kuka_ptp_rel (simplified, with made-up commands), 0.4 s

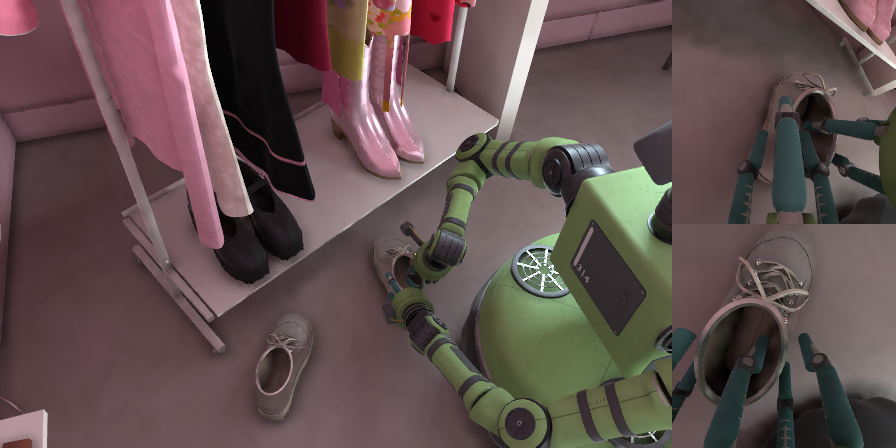R joints 8 57 -41 133 33 -113 -91, 287 -326 91, -1 -40 -92, -58 -74 33, 41. L joints 51 -6 -96 67 95 -18 17, 358 -302 96, -5 -88 -48, -49 -40 78, 49. Torso joints 26. Camera 713 442 1294, -17 -62 -77, -96 27 0

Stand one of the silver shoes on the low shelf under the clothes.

R: PTP_REL {A1 8.24, A2 1.86, A3 -9.99, A4 -1.32, A5 3.01, A6 0.64, A7 4.84}
R: GRIP(0.0)
L: PTP_REL {A1 0.11, A2 -0.42, A3 -1.52, A4 0.31, A5 -1.41, A6 1.34, A7 2.29}
L: GRIP(0.0)
